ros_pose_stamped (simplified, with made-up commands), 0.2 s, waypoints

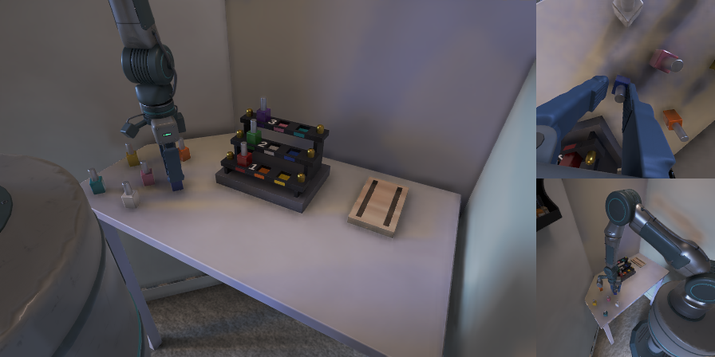R 473 118 48, 0 0 -100, 65 76 0, 28. Camera 7 -354 475, 73 35 -59, 42 -91 -1
pose: {position: {x: 0.4730, y: 0.1180, z: 0.0477}, orientation: {x: -0.347, y: -0.938, z: 0.001, w: 0.000}}
gripper: {position: 0.0277}

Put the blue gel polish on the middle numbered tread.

pose: {position: {x: 0.4731, y: 0.1180, z: 0.0485}, orientation: {x: -0.347, y: -0.938, z: 0.001, w: 0.000}}
gripper: {position: 0.0087}
